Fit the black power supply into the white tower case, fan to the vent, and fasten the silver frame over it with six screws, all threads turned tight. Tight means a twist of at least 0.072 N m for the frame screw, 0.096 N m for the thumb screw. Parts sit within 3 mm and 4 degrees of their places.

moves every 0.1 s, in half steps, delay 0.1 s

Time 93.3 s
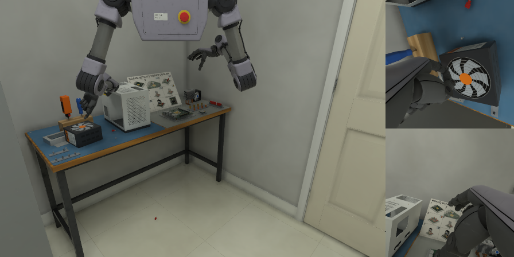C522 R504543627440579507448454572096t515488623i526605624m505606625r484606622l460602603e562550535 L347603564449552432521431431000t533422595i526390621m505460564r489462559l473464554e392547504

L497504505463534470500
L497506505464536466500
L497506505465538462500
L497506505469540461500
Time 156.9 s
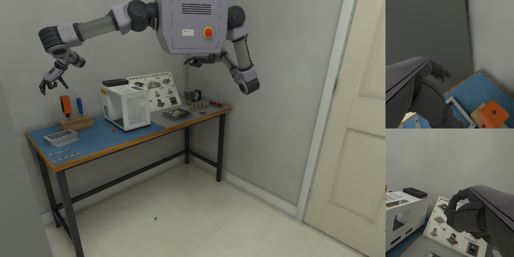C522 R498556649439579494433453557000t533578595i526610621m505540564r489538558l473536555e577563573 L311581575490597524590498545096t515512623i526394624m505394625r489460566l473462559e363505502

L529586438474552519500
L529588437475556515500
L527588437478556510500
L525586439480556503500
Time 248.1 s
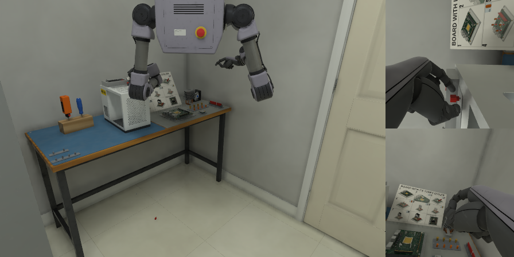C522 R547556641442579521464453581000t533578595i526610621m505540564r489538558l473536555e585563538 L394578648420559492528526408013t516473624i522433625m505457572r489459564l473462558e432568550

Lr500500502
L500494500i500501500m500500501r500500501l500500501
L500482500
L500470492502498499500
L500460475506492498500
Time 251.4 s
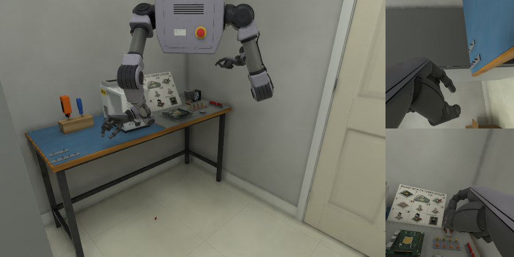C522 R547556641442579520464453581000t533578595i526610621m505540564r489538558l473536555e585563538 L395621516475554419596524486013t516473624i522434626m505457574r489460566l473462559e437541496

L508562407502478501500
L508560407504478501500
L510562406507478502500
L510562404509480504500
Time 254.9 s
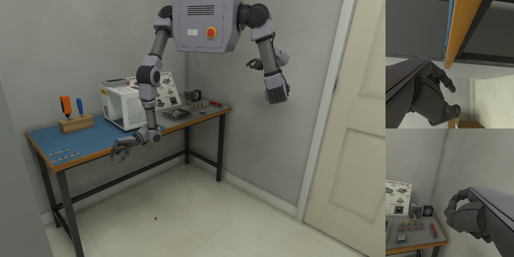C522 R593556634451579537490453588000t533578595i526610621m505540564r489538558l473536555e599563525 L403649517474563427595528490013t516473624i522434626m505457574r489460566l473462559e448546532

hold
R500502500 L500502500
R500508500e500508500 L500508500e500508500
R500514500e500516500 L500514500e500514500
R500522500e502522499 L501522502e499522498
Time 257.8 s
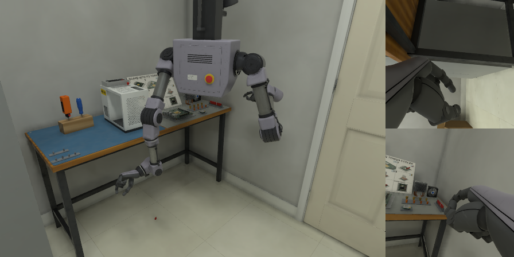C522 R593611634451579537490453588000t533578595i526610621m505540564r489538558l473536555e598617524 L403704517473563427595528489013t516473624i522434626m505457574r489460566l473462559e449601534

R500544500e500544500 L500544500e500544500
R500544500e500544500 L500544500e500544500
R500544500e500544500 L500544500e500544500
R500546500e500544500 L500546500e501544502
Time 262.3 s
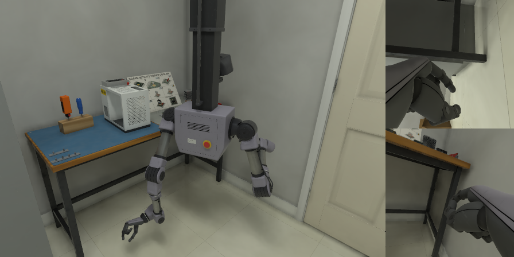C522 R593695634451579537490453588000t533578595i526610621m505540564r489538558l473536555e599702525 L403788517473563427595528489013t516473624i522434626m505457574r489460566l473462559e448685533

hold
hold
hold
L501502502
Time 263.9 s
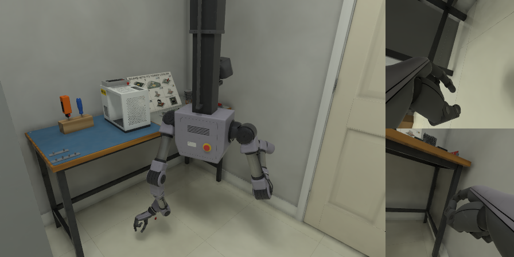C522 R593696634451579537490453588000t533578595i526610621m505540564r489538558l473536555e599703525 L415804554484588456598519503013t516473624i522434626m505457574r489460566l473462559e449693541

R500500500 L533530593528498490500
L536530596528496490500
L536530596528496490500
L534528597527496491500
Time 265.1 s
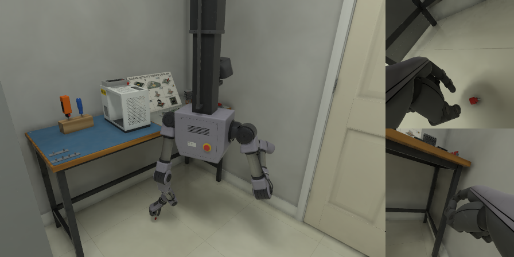C522 R593696634451579537490453588000t533578595i526610621m505540564r489538558l473536555e599703525 L432818602500600499599500514013t516473624i522434626m505457574r489460566l473462559e455703560

hold
L502500501
hold
hold
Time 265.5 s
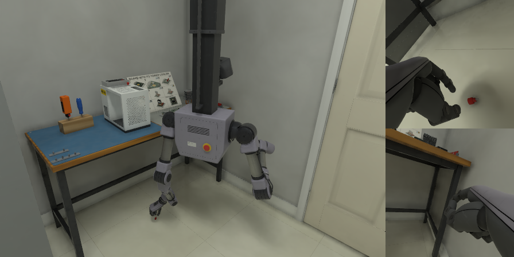C522 R593696634451579537490453588000t533578595i526610621m505540564r489538558l473536555e599703525 L432818602500600500599500514013t516473624i522434626m505457574r489460566l473462559e455703561

hold
L499510502
L497520505
L496526509502498499500
L499526511
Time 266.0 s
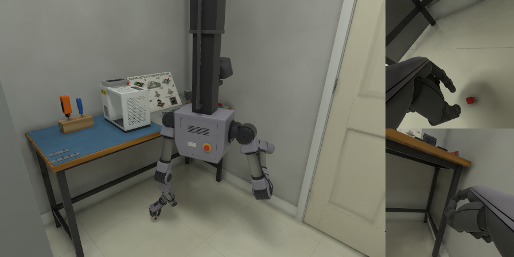C522 R593696634451579537490453588000t533578595i526610621m505540564r489538558l473536555e599703525 L432821603500600500599500515013t516473624i522434626m505457574r489460566l473462559e457705565

L498524507
L497520505
L499512502
L499508502
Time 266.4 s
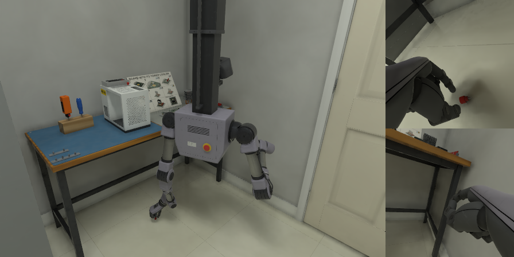C522 R593696634451579537490453588000t533578595i526610621m505540564r489538558l473536555e599703525 L431826604500600501599500515013t516473624i522434626m505457574r489460566l473462559e459706571

hold
hold
hold
L500498506
L502496514
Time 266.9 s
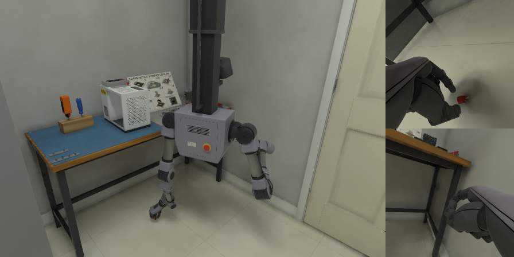C522 R593696634451579537490453588000t533578595i526610621m505540564r489538558l473536555e599703525 L431826605500600500599500515013t516473624i522434626m505457574r489460566l473462559e459707572

L502500514
L502508508
L501514502
L502514499
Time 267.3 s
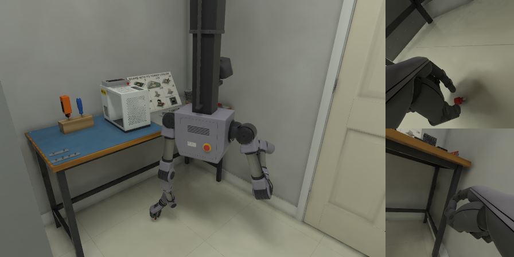C522 R593696634451579537490453588000t533578595i526610621m505540564r489538558l473536555e599703525 L431827607500600501599500515013t516473624i522434626m505457574r489460566l473462559e460707575

L500512500
L500512500
hold
hold
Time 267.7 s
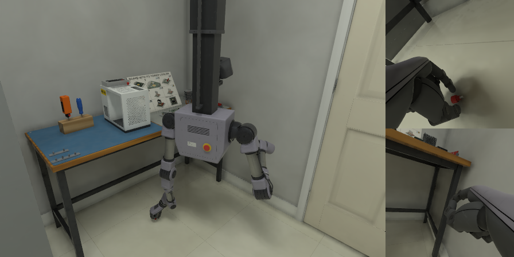C522 R593696634451579537490453588000t533578595i526610621m505540564r489538558l473536555e599703525 L431829607500600501599500515013t516473624i522434626m505457574r489460566l473462559e462708579

hold
hold
hold
Li500502500
Lt499497501i499506500
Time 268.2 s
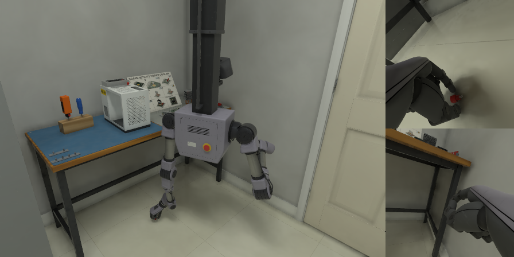C522 R593696634451579537490453588000t533578595i526610621m505540564r489538558l473536555e599703525 L431829607500600500599500515012t516473624i522434626m505457574r489460566l473462559e462708579

hold
Lt500496500i500506500
Lt500494500i499506500
Lt500494500i499506500
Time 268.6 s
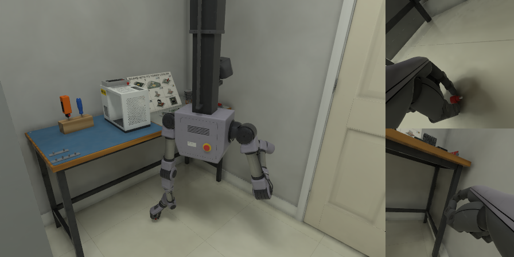C522 R593696634451579537490453588000t533578595i526610621m505540564r489538558l473536555e599703525 L431829607500600500599500515006t515469625i521441626m505457574r489460566l473462559e462708579

Lt500495500i499507500
Lt501497499i500505498
Lt501493497i499509496m500500498r500500498l500500498
Lt501491496i499509495m500500497r500500497
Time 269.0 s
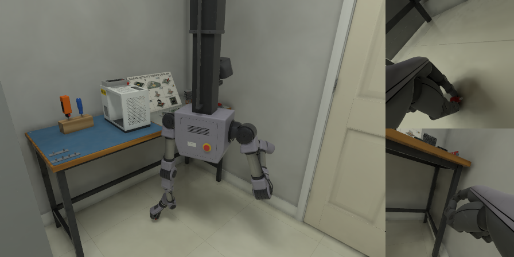C522 R593696634451579537490453588000t533578595i526610621m505540564r489538558l473536555e599703525 L431829607500600500599500515002t515468625i521444626m505457574r489460566l473462559e462708579

Lt501488497i499509497m500500497l500500497
L500496500t502489497m500500497r500500497
L500490500m500500497r500500497l500500498
L500482500t503491498i499511496m500500497l500500498
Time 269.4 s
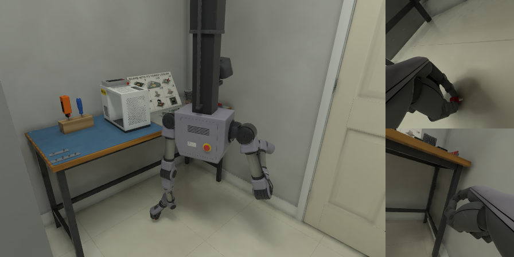C522 R593695635451579537490453588000t533578595i526610621m505540564r489538558l473536555e599703525 L432829607500600500599500515000t514466624i521445626m505456570r489460562l473462556e461708577

L500480500m500500497r500500497l500500498
L500484500
L500494500t501495498m500500497r500499497l500499498
Lm500500497l500499498
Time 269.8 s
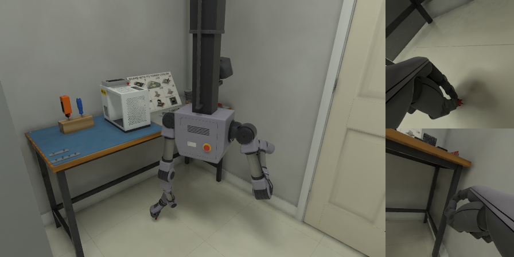C522 R593696634451579537490453588000t533578595i526610621m505540564r489538558l473536555e599703525 L431825607500600500599500515000t515461623i521451624m505456566r488459558l473462554e459707572

Lt500501501i500499501m500500508r500501508l500501506
Lt500499501
Li500500501
L499498496t500504500i501492500
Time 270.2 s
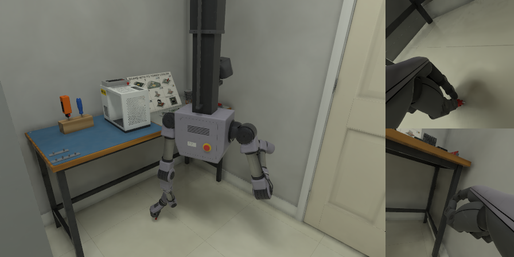C522 R593696635451579537490453588000t533578595i526610621m505540564r489538558l473536555e599703525 L432826607500600500599500515000t515461624i521449625m505457573r489460565l473463559e459707572

L497496488t500508500i501489500
L497496482t500511500i501486500
L497494480t500510500i501488500
L498496486
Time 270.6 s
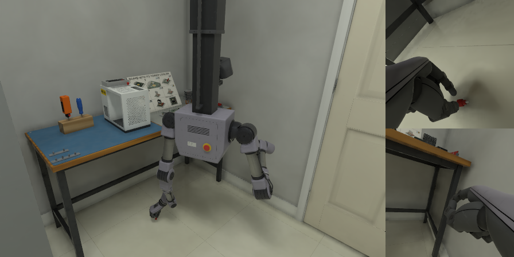C522 R593696634451579537490453588000t533578595i526610621m505540564r489538558l473536555e599703525 L431825604500600500599500515010t515471624i522435626m505456574r489460566l473463560e458706569

L500498492i500497500
hold
hold
hold
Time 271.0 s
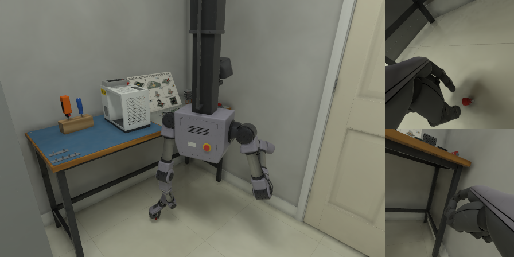C522 R593696634451579537490453588000t533578595i526610621m505540564r489538558l473536555e599703525 L431824603500600500599500515015t515475624i522432625m505456574r489460566l473463560e458706568

hold
hold
L502504508498506501500t500498500i500503500
L504508515498514501500t501496499i500504499r500500499l500500499
L507510519500516500500t500499500i500501500r500499500l500499500
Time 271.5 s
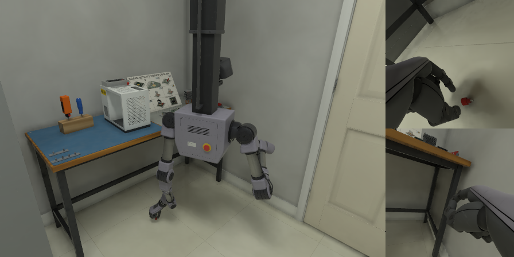C522 R593696634451579537490453588000t533578595i526610621m505540564r489538558l473536555e599703525 L431825604500600500599500510012t515473624i522435625m505456574r489460566l473463559e459706570

L506512515500514500500t500499500i500501500
L505514509t500496499i499505499m500500499r500500499l500500499
L501514502t500500501i500500501m500500501r500501500l500501500
L500512500t500498500i500502500m500500499
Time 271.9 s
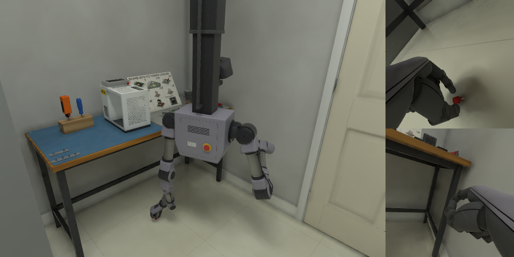C522 R593696634451579537490453588000t533578595i526610621m505540564r489538558l473536555e599703525 L432828606500600500600500504009t515471624i522437626m505456574r489460565l473463559e461707574

L500512500t500502501i500497501m500500501r500500501l500500501
hold
Li500498500
hold
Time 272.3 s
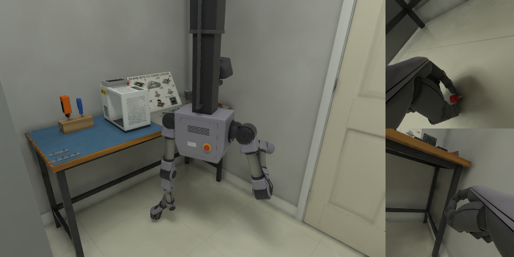C522 R593696634451579537490453588000t533578595i526610621m505540564r489538558l473536555e599703525 L432829607500600500600500504011t515472624i522435626m505456575r489460566l473463560e462708577

hold
L498502499
hold
hold
hold
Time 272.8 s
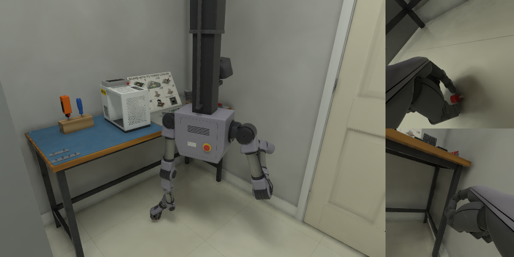C522 R593696634451579537490453588000t533578595i526610621m505540564r489538558l473536555e599703525 L432830606500600500600500504011t515472624i522435626m505456575r489460566l473463560e462708577

hold
Lt500498500i500501500
Lt500494500i500505500
hold
Lt500495500i500505500
Lt500495500i500505500
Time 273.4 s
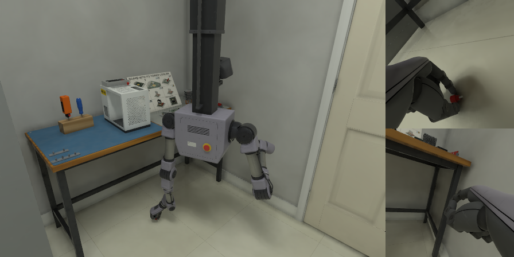C522 R593696634451579537490453588000t533578595i526610621m505540564r489538558l473536555e599703525 L432830606500600500600500504004t515467624i522439626m505456575r489460566l473463560e462708577

Li500505500
Lt500498499i500503499
Lt501494497i500507497m500500498r500500498l500500498
Lt501490496i499510496m500500497r500500497
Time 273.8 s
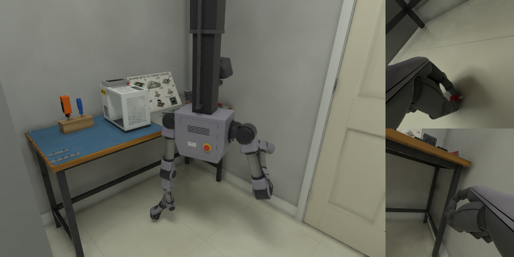C522 R593696634451579537490453588000t533578595i526610621m505540564r489538558l473536555e599703525 L432830606500600500600500504001t515466624i521442626m505456574r489460566l473463559e462708577

Li499509497m500500497r500500497l500500497
Lt502490497m500500497r500500497
Lm500500497r500500497l500500498
Lm500500497r500500497l500500498
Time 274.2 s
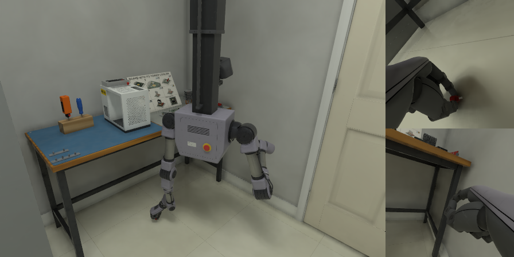C522 R593696634451579537490453588000t533578595i526610621m505540564r489538558l473536555e599703525 L432830606500600500600500504000t514464624i521443625m505456570r489460562l473463556e462708577

Lm500500497r500500497l500500498
hold
Lm500500497r500499497l500499498
L500498500
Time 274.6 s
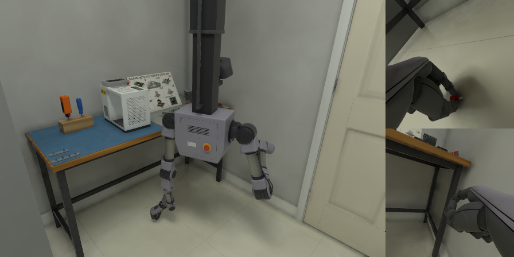C522 R593696634451579537490453588000t533578595i526610621m505540564r489538558l473536555e599703525 L432830606500600500600500504000t514464624i521442625m505456567r489460559l473463554e462708577

L500494500t503491498m500500497l500499498
L500490500i499509496r500499499l500499498
L499486498
L499484498t501496499i500504498m500499500r500499500l500499499
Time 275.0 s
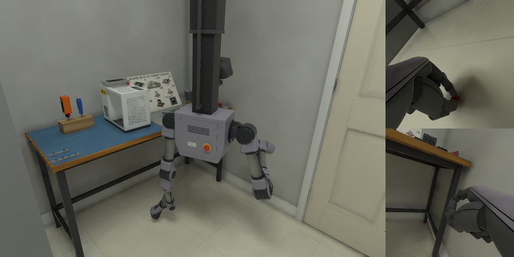C522 R593696634451579537490453588000t533578595i526610621m505540564r489538558l473536555e599703525 L432828606500600500600500504000t516459623i521448623m505456564r488458556l472461552e460707574

L499482498i500501500m500499501r500500501l500500501
L500488500t500497499i500503500r500500501l500500501
Lt499502501i500496502m500501510r500502509l501502508
Lt499500502i500500502
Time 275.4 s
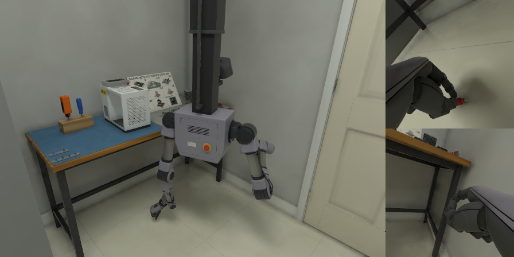C522 R593696634451579537490453588000t533578595i526610621m505540564r489538558l473536555e599703525 L432825606500600499600500504000t515459623i521447624m505456567r488459559l473462554e459706570

Lr500501507
Lt500497500i500504500
Lt501496499i500504499
Lt501492497i499508497m500500498r500500498l500499499
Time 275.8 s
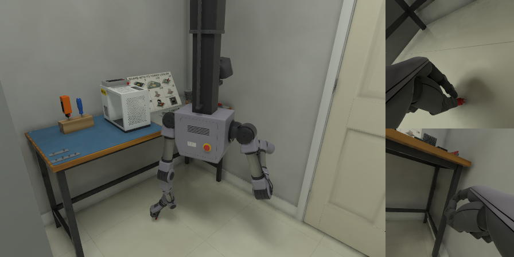C522 R593696634451579537490453588000t533578595i526610621m505540564r489538558l473536555e599703525 L432825606500600500600500504000t515458624i521448626m505457574r489460566l473463559e459706570

Li499508497m500500497r500500497l500500497
Lt501496499i500504499
Lt501500500i500500499r500500499l500500499
Lt501508500i501493500m500500502r500500502l500500502
Lt500514500i501487500m500500503r500500503l500500503
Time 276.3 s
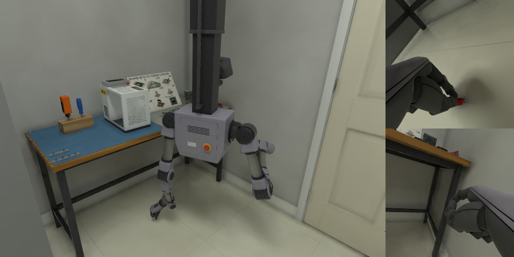C522 R593696634451579537490453588000t533578595i526610621m505540564r489538558l473536555e599703525 L432825606500600500600500504000t515460624i521447625m505457572r489460564l473462557e459706570

Lt500513500i501488500
Li501492500
hold
hold
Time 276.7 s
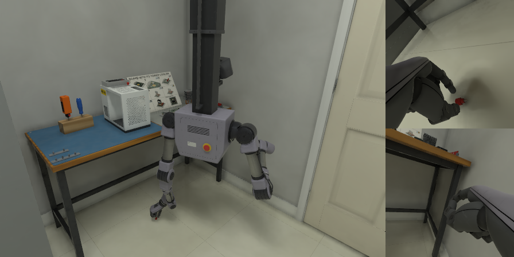C522 R593696634451579537490453588000t533578595i526610621m505540564r489538558l473536555e599703525 L432825606500600500600500504012t515472624i522434625m505457574r489460566l473463560e459706570

hold
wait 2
L500508500502504506500
L502514501503506510500
L504516501502506508500
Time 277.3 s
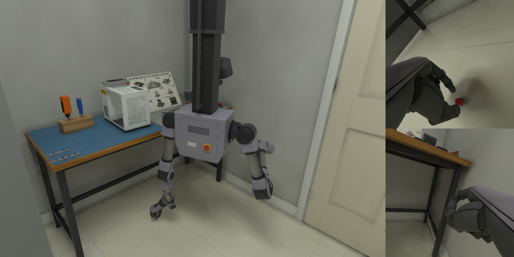C522 R593696634451579537490453588000t533578595i526610621m505540564r489538558l473536555e599703525 L432827606496600500600504502012t515473624i522434625m505457574r489460566l473463560e461707573

L504514501
L502514499
L499510498
L500506500
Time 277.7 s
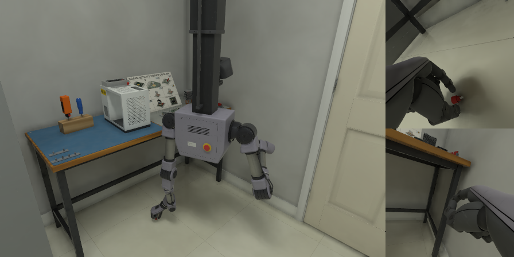C522 R593696634451579537490453588000t533578595i526610621m505540564r489538558l473536555e599703525 L433829607495600501600505501012t515473624i522434625m505457574r489460566l473463560e464708579

hold
hold
hold
hold
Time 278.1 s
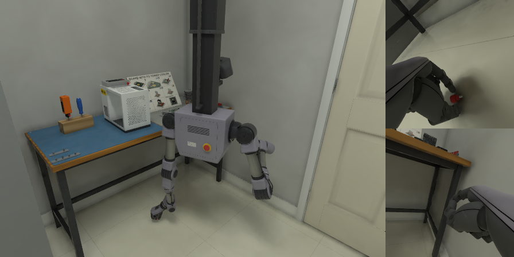C522 R593696634451579537490453588000t533578595i526610621m505540564r489538558l473536555e599703525 L433830606495600501600505501012t515473624i522434625m505457574r489460566l473463560e464708579

L498502501
hold
L501502502
hold
hold
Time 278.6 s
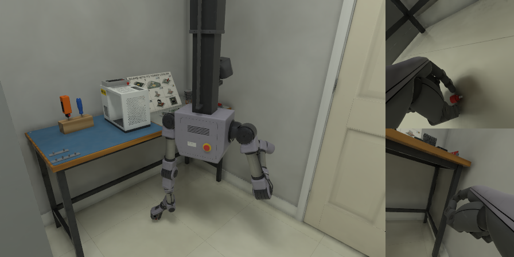C522 R593696634451579537490453588000t533578595i526610621m505540564r489538558l473536555e599703525 L432830606495600501600505501012t514472624i522434625m505457574r489460566l473463560e464708580

L500502500
Lt501501501
hold
Lt501499500i500501500
Lt501496500i500504500
Lt501495500
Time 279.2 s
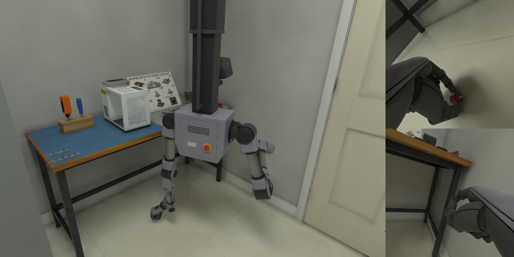C522 R593696634451579537490453588000t533578595i526610621m505540564r489538558l473536555e599703525 L433830607496600501600504501010t514471624i522437625m505457574r489460566l473463560e464708579

Li500504500
L498502499501500502500t501495500i500504500
Lt501495500i500504500
Lt501495500i499505500
